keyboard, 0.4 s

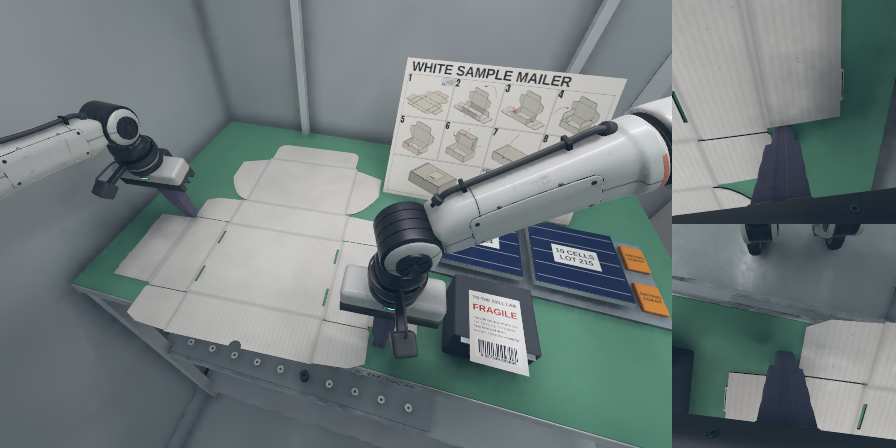R 72 499 197, 0 100 0, -98 0 21, 0. L -338 497 492, 5 97 23, -98 0 20, 0. Base. Head 0 48. Camera 1371, 0 74 67, 100 0 0

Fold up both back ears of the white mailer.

R> a2 r2 w4 L> d1 r2 s2
